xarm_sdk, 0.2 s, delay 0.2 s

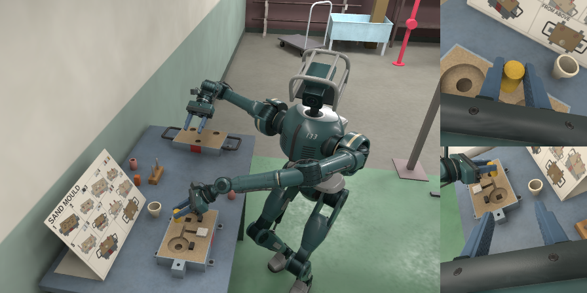R 463 -301 318, 75 34 -57, 41 -91 0, 54. L 709 -102 142, 71 -47 -52, -55 -84 0, 26. Base. Camera 1227 691 1067, -57 -61 -56, -73 68 1
right.set_servo_cartesian([462.7, -300.9, 318.0, -179.6, -55.2, 23.9])
right.set_gripper_position(415)
left.set_servo_cartesian([708.9, -102.0, 142.0, 179.5, -58.6, -32.7])
left.set_gripper_position(203)
base.move(0.0, 0.0, 0.0)

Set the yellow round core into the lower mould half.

right.set_servo_cartesian([463.3, -300.1, 317.8, -179.6, -55.2, 23.9])
left.set_servo_cartesian([709.1, -101.5, 141.8, 179.3, -58.6, -32.5])
left.set_gripper_position(123)
base.move(46.7, -20.4, 6.7)
